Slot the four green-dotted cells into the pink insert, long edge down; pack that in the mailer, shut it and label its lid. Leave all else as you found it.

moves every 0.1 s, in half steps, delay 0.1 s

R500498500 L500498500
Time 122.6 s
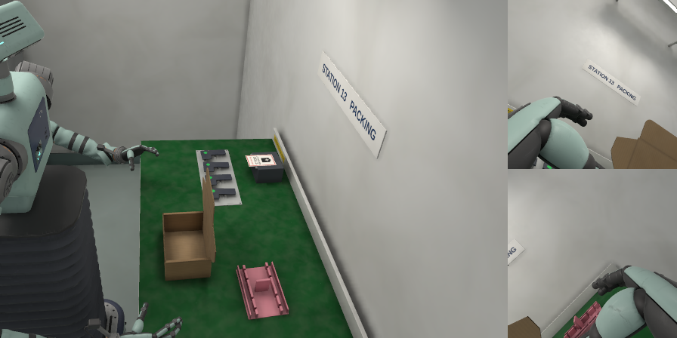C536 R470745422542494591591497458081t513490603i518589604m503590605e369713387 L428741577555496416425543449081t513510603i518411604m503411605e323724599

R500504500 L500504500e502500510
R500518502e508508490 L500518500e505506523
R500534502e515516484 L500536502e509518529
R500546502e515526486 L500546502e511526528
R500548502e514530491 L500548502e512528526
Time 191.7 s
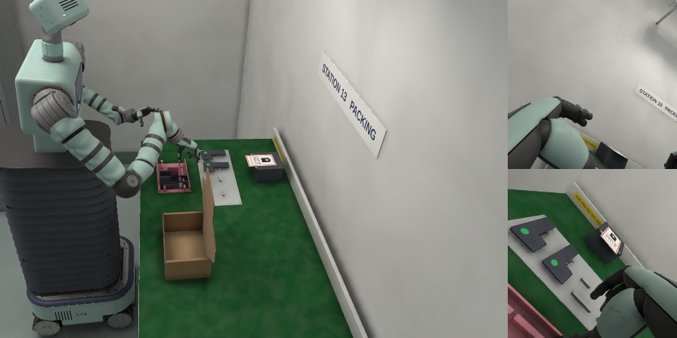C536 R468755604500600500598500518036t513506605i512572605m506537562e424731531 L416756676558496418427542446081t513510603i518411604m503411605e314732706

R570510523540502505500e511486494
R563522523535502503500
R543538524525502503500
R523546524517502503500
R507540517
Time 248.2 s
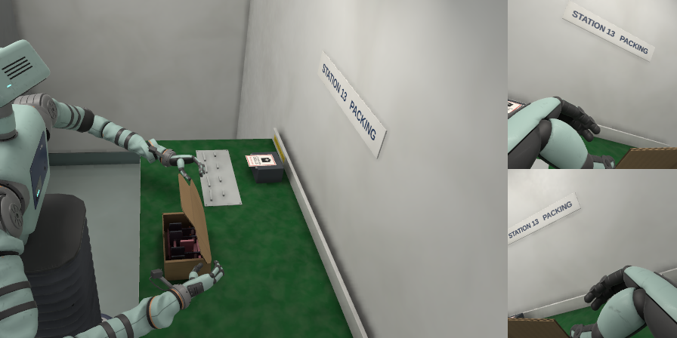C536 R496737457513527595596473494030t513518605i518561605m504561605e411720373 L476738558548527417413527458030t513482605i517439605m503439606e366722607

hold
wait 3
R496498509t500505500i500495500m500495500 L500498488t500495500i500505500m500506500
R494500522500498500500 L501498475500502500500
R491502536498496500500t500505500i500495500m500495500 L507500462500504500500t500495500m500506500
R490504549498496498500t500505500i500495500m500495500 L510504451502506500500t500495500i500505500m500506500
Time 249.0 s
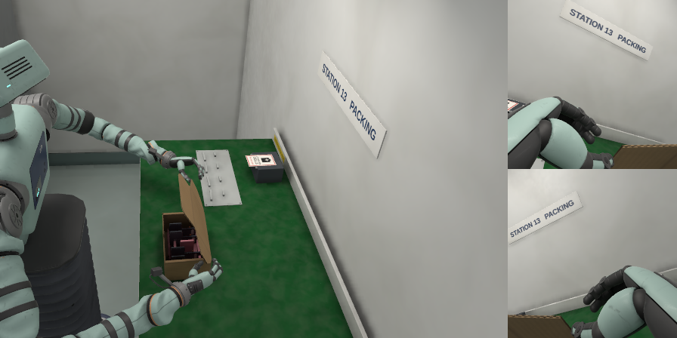C536 R495738461512527596596473495022t513522605i518557605m504557605e412721374 L477738554547527416413527459022t513478605i517443605m503444606e367723606

R491504555500496498500t500504500i500495500m500495500 L512504447t500496500i500505500m500506500
R490504553498496500500t500504500i500495500m500495500 L510504449500504500500t500496500i500505500m500506500
R492502540498496500500t500505500i500495500m500495500 L508502458500504500500t500495500i500505500m500506500
R493500528t500505500i500495500m500495500 L504500471t500495500i500505500m500506500
Rt500499500i500494500m500495500 L501498485t500495500i500505500m500506500
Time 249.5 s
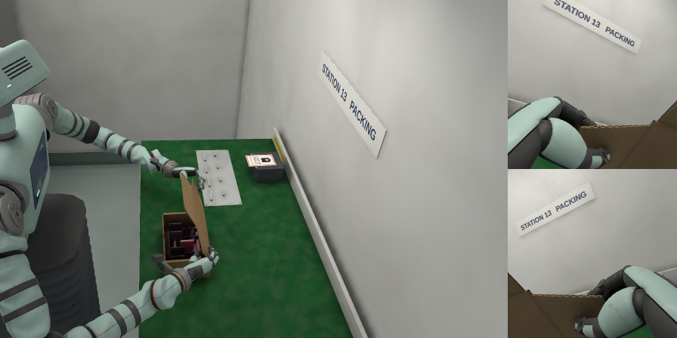C536 R493740474509528596596473499010t513527605i518550606m504550605e415726381 L480740541544527415411527463009t513473605i517450605m503452606e373729600

R496498503t500498500i500494500m500495500 Lt500494500i500505500m500505499
R498496500i500494500m499495500 Lt500499500i500505500m500504499
Rt500504499i500498499m500499499 L498498500t500498499m500502499
Rt501511497i499495497m500498498 Lt501491497i500504498m501504498
Rt501518494i499491495m500496497 Lt502483494i500507496m501506497
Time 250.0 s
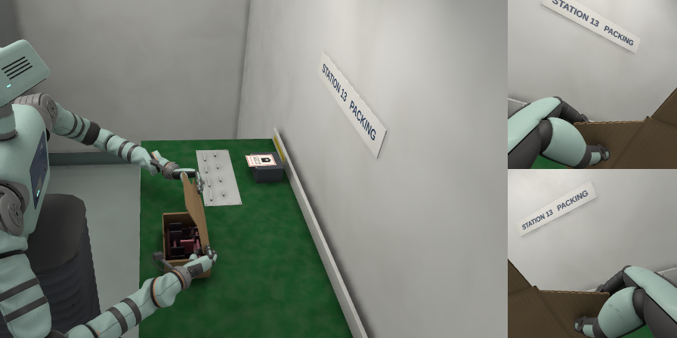C536 R493740475509528596596473499003t513528604i518543606m503544605e415727382 L480740540544527415411527463002t513470605i517456606m503456606e374730599

R500498500500502502500t502520493i499489494m500494497 L500496500501498504500t502479492i499509495m501508496
R502496500499506506500 L500496502499494506500t502481492
R504496499500512512500t502517494m501494497 L504496501496488511500m500509495
R506494501500518518500m501493497 L506494501493482516500e494528473
R509494502500522520500 L508494500492478520500i500510496
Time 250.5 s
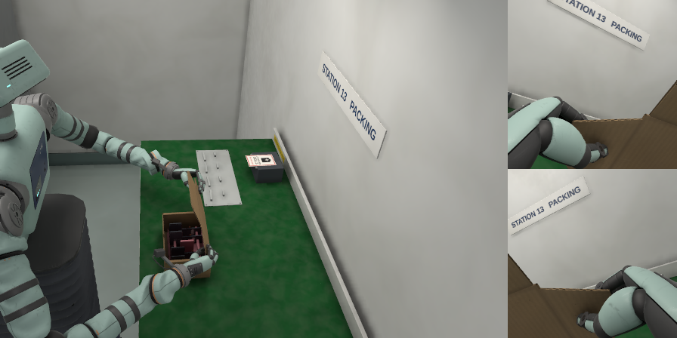C536 R494740475513529595598480493000t513532604i519542605m504544605e415729383 L481739540548529417412520457000t513467604i516457604m504456606e373733597

R507494503500524520500e489528525 L508494500492476520500
R499496504501528516500 L502496498493472514500
R493496504502532508500 L493498495495468507500
R486496503503534504500 L488498492496464503500
R484498503504536501500 L486498493498464500500
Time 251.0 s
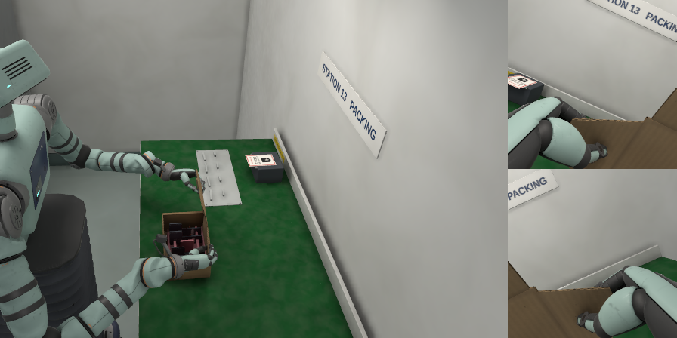C536 R495739475533531589594494468000t513533604i519542605m504545605e408739392 L482739540564531430425506435000t512467604i517457605m503455606e369745581

R485498505504536499500 L488498492498464498500e477538388
R485498505502536500500e444544595 L488498490498464498500e483526397
R485498507502536500500e452532587 L487498488498464498500e487516407
R486498509502536500500t503516493m500491495e461522579 L489498488498464498500e493510414
R484498509502536498500e470514571 L489498484498466498500e494504422
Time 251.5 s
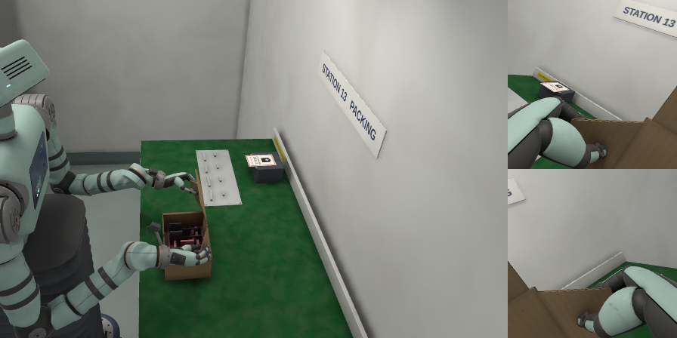C536 R492740476560530574579496438000t513532604i519542605m504545606e392753414 L480739539584529454451504413000t512467604i517457605m503455606e364754553

R482498514502534498500e476508562 L488498482498468500500i500509496m501511494e496500431
R478496521500528500500e484504550 L487498474498472500500e499496445
R477496527500520500500e488500541 L487498466500478498500e500496459
R479496529502514500500e491500536 L491498467500486498500e504496471
R485496526502510500500 L496496472498492500500e508498480
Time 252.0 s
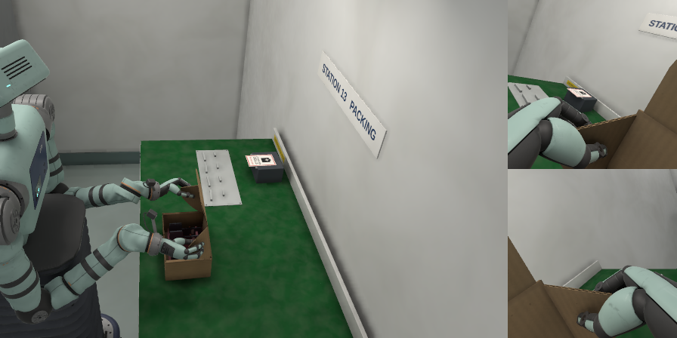C536 R488740479577529557560497420000t513533604i520543605m504544605e386755429 L477740534593528477475503403000t512467604i518457605m501457605e362755537

R491496518 L498496482
L498496490500500500500
L498496492
hold
Ri497488494m500495497
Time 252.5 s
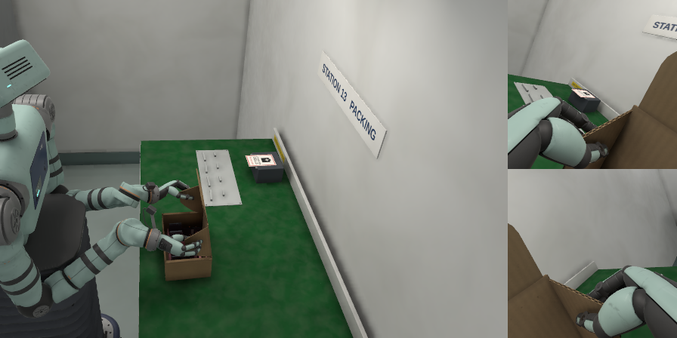C536 R487740481579529554557497418000t514532604i520543605m504542604e385755434 L477740532594529481479503402000t513467604i518456605m501457605e363754534

R497496505t501513496i497490496m500496498 Lt501487495i499508496m503507496
R498496500500496498500t500504499i499497499m500499500 L500496498500506498500t500496499i500503499m501502499e502502518
R501496496498494498500t500499500i500501500m500501500 L499496504500508500500t500501500i500499500m500499500e502502532
R503496493498490500500i501501500m500501500 L500496508500510500500t500501500i500498500m499499500e505504544
R505496493500486500500t500498500i501502500m500502500 L502496510500514500500t500502500i500498500m499498500e504504552
R507496493500484498500t500498500i501502500m500502500 L502496510502518500500t500502500i500498500m499498500e503502556
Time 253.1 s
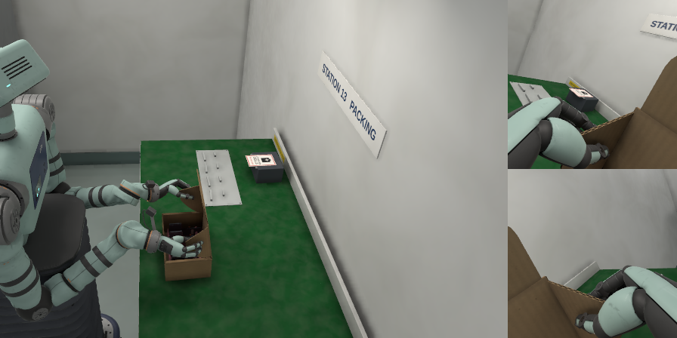C536 R487740480577529556560497420001t514530604i519544605m503544605e386755431 L477740533593528477475503403001t513469604i518455605m501455606e364755540

R506496491498482498500t500494500i501508500m500507500 L502496510502518500500t500506500i500494500m499493500e504498562
R506496489498482500500t500489500i500513500m500515500e524494446 L502496512500518500500t500511500i500489500m500489499e506494570
R504496487500482500500t500484500i500516500m501518500e527490440 L499496516502520500500t500516500i500484500m501485499e502492571
R497496474500476498500t499481500i499519500m500518500 L485496526502524500500t500518500i500481501m502484500e483490575
R486496460498470498500t499481500i498520500m500516500 L470498535502530500500t500519500i500481501m502484501e468482592
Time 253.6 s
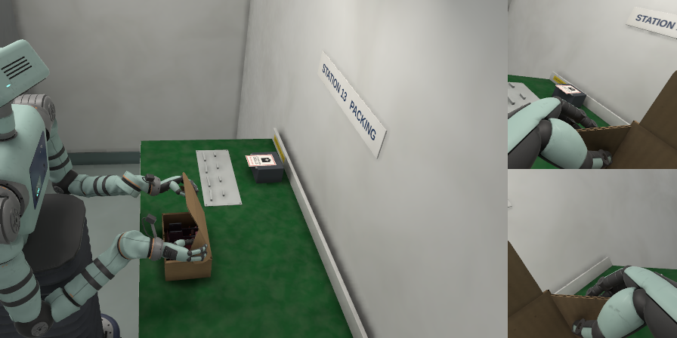C536 R489740477568529568572496430023t513521604i520556605m503558605e391753417 L477739536588529462459504409022t513479605i518445605m501445605e364754557

R478494449498466500500t499482500i498519500m500517500 L463496538502534500500t500519500i500481500m502482501e463466611
R478494449498464500500t500489500 L461494539502534500500t500512500m501485500
R487494454498464498500 L471494537502536500500
R501494463498464498500m500503500 L486496533502536502500
R518494476498464500500 L508494529502536502500
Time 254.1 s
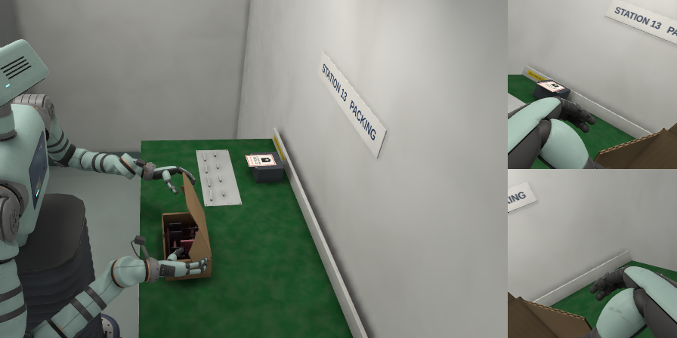C536 R484739466543530585590494456068t513499605i518580605m504579605e394741386 L468739545572530437433506426068t513501605i518421605m503421606e356743586

R532492485498464500500 L526492525502536502500
R539490490496466499500 L533490524502534502500
R539490492496466499500 L533490522502534500500
R537488492498468500500 L531490520502532500500
R533490493498472500500 L526490519502526500500
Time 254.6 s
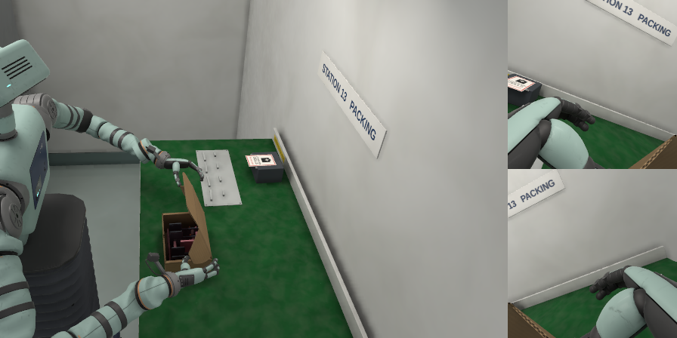C536 R492738462513533594599493489069t513498605i518580605m504580605e412717371 L474738552547532417412506453069t513502605i518420605m503420605e367720608

R522492496498480500500 L517492515502520500500
R511492496498488500500 L510492508502512502500
R504494497500494500500 L503494504502506502500
hold
hold
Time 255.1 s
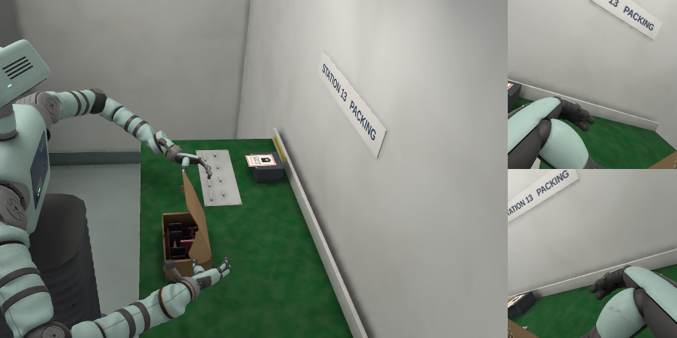C536 R497737460497533594600493505069t513498605i518580605m504580605e424703371 L479737555533533412406507467069t513502605i518420605m503420605e378704614

hold
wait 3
L498498500
hold
hold
R497496507499498496500 L499496494501502496500
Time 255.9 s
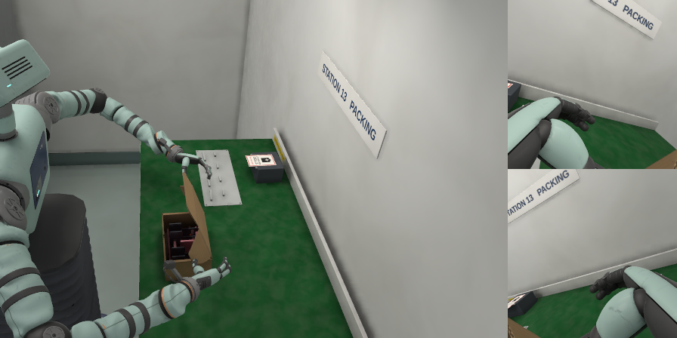C536 R497737461497533594600493505069t513498605i518580605m504580605e424703371 L479737555533533412406507468069t513502605i518420605m503420605e378704614

R496496513500496490500 L499496486502504491500
R498494523503492483500 L503496475503508485500
R497494533504488479500 L505494466504510481500
R495496536502486477500 L505496462506512478500
R491498535502488479500 L502496461506512478500
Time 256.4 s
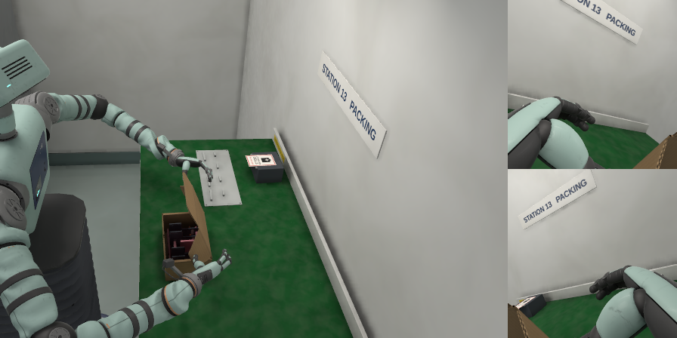C536 R497736467495533594597480512069t513498605i518580605m504580605e425708374 L480736549531532410405519474069t513502605i518420605m503420605e379709611

R478500533500488488500 L494498458505512487500
R468502531497486495500 L485502458505514495500
R466502533495484497500 L485502456504516499500
R471502538496484499500 L491502455504516501500
R480500543496482499500 L499500453506516501500t500502499
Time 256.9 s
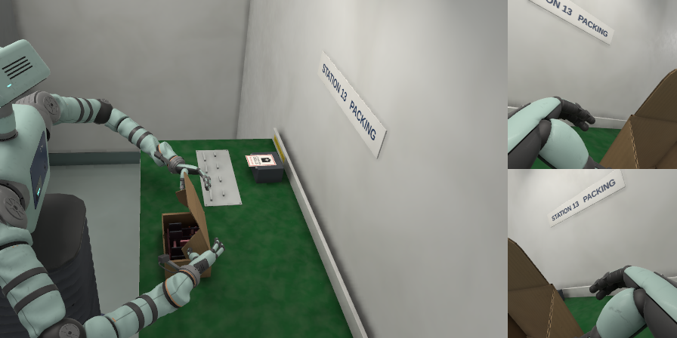C536 R490737476485535592592472526067t512500605i518580605m504580605e427710378 L478737538521534408405528489067t513500605i518420605m503420605e384712608

R484500544496482499500t500497499 L503498456506516501500t500503499
R489498537496486501500 L505496464504514501500
R493494526496490501500t501499500 L503496477502510502500
R495494513t502500500 L500496488
R497496505 L497496495t502499501
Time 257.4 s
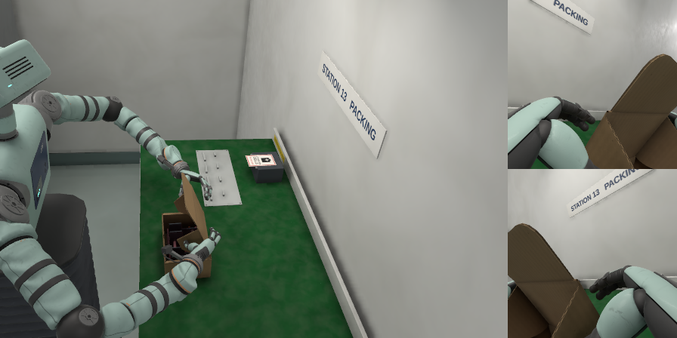C536 R487738485473538588588473539071t511497604i518580605m504580605e435706384 L479738529509538408404527502071t511503604i518420605m503420605e393707606

Rt503501501 Lt502498501
hold
Rt503502501
Lt503498500
Rt503502500
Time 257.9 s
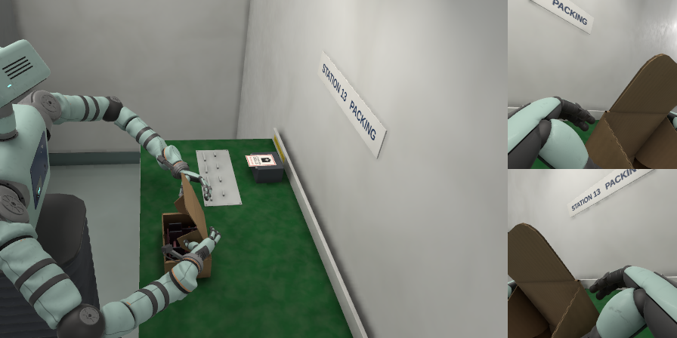C536 R487738485473539588588473539070t512497605i518580605m504580605e435705384 L479738528509538408404527502070t512503604i518420605m503420605e393707606

Rt503502500 Lt503498500
hold
hold
R494498501499496496500 L495498497502504498500
R490498502499492494500 L493500493503508493500
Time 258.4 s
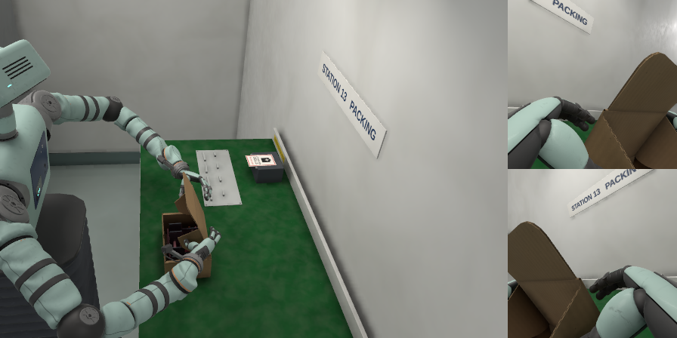C536 R487738485472539588588473539069t513499604i518580605m504580605e435705384 L479738528509538408404527502069t513501604i518420605m503420605e393707606

R487500505498488490500 L490502492506512491500
R483504506497484484500 L485504489510518488500
R478506504496480478500 L481506487511520484500
R476510501495478476500 L477510488514522479500e507506494
R475510499497482476500t501500500 L476512491514518479500t501500501e503510495
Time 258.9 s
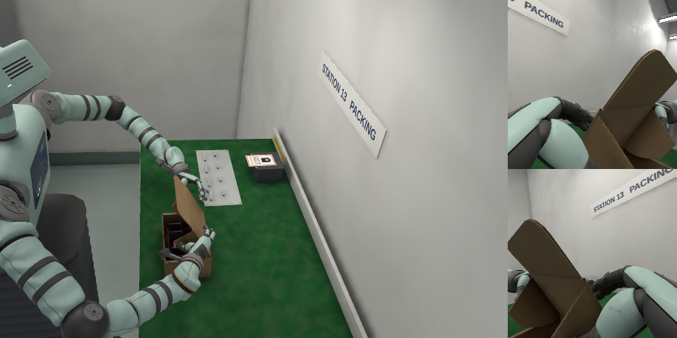C536 R483740486466546582576462553069t514499604i518580605m504580605e437705386 L475740526500545411410538519068t513501604i518420605m503420605e396705605

R477510498497486476500 L478510494511514482500
R484506499498490482500 L485506495507510484500
R489504498500494490500 L489504496504504489500
R494500499t500501500 L495500497503502495500t500499500
L498498498
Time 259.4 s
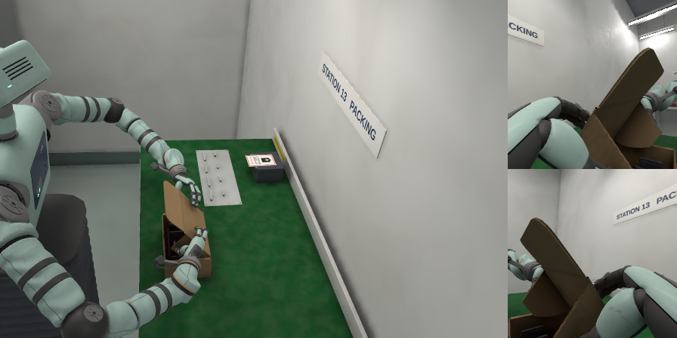C536 R479743486465553578563452561069t514499604i518580605m504580605e437706386 L471743525498552415418548531069t514502605i518420605m503420605e395707605

R498498500
Rt500500501
Rt500498501i500502500m500502500
R497498496500502498500t500492499i500505500m500508500
R495500495t500490497i500506500m500509500 Lt499499499
R494500493t500490497i500506499
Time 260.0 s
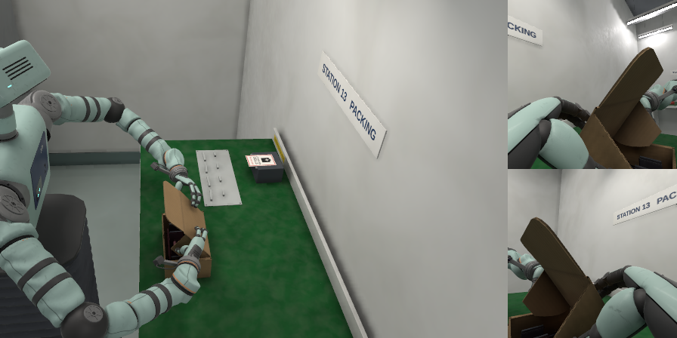C536 R479743485466553578563452561074t513496605i518582605m503582605e436706386 L471743525498553415418548532069t513502605i518420605m503420605e395707605

R494500493502502498500t500493497i500504499
R494500491
R494502489502502498500t500499500m500501500
R496502489502502498500t500503501e487514495
R494502489502502498500t500504502 Lt500499501
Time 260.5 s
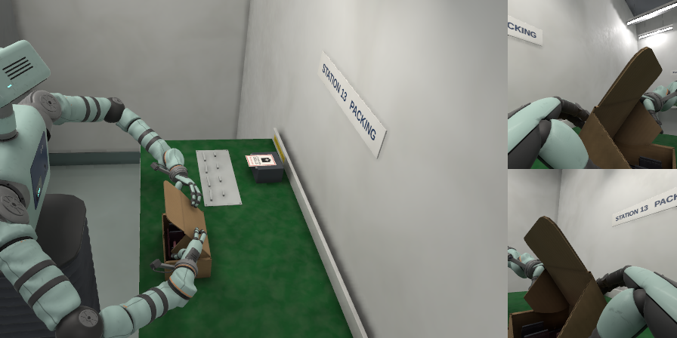C536 R478744483468553579563450559081t513486601i518589604m503589605e434707384 L471743525498553415418548532069t513502604i518420605m503420605e395707605

R494502489502502498500
R494504489501504496500 L498498500
R494502491504508497500 L497498507
R494504491506512501500 L495496515500498498500
R494504493511518502500 L497494525499498496500
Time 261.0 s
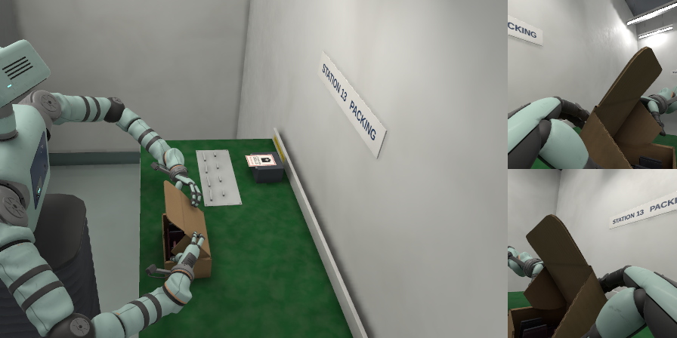C536 R477746480473552581564448556081t513490603i518589604m503590605e430711381 L471743525498553415418548532069t513502605i518420605m503420605e395707605

R493504495515524501500 L501490535501498496500
R492504502518528500500 L508480541505496493500
R491506506519530502500 L516468540507494493500
R492506510517528503500 L513460522513486493500t500501500
R492504512515524501500 L505454503520476496500
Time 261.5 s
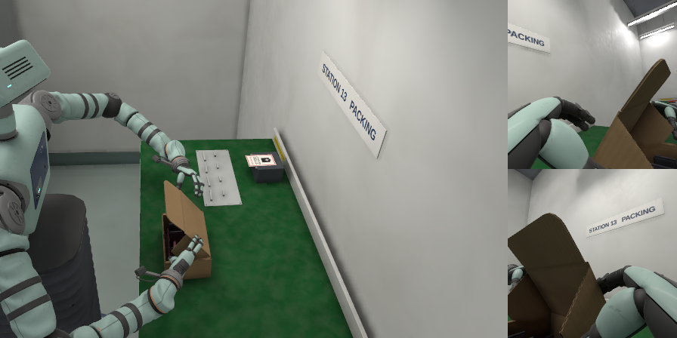C536 R476747480491540591575443532081t513490603i518590604m503590605e417725381 L473739535504555417420551531068t513501605i518420605m503420605e392703608

R492502512511518502500 L500454492522472500500
R493500507506512501500 L497456486522472500500
R497500505504506501500i499498501 L499456484522472500500
L499456484522472500500
L499456486524472499500
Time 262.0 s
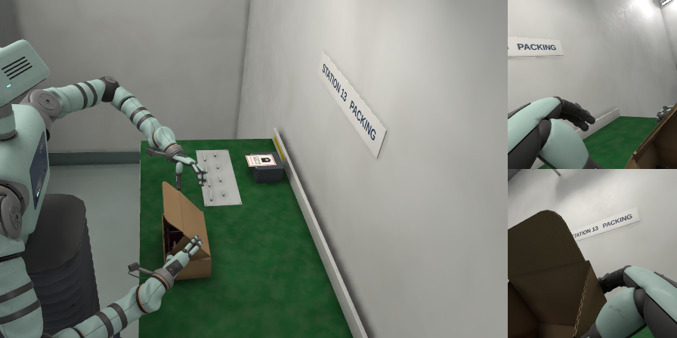C536 R476748483505532595580442516081t513490603i518590604m503590605e407736386 L475728534523570433414547520069t513502605i518420605m503420605e391689613

Ri500498501 L499458484524470499500
L498458482522470500500
L498458480522472500500e540450476
Ri500497501 L499462476524472499500e549460468
L498464470525472501500e557470458
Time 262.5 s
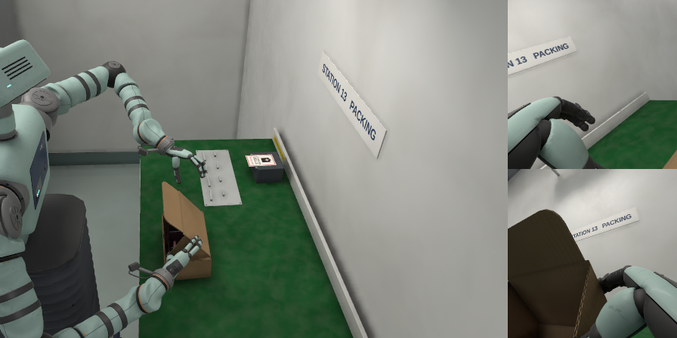C536 R476748483505531595580442515081t513490603i518590604m503590605e406736386 L475718530539582458411545505069t513502605i518420605m503420605e398673610

L496468460525472501500e568478443
L496474450524470499500e579484429
L496478438522470500500e586488409
L494484428522472500500e586490389
L491486426522474500500
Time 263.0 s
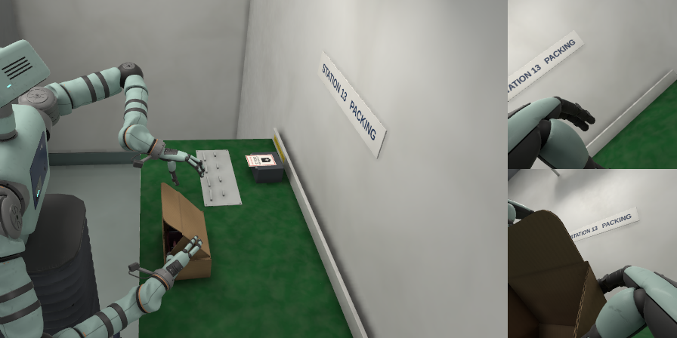C536 R476748483505531595580442515081t513489603i518588605m503590605e406736386 L475711518545588488411544490069t513502605i518420605m503420605e418667593

Ri500501500 L489492435520476500500
L485500458514484499500
L482508483
Ri500501500 L485506499
hold
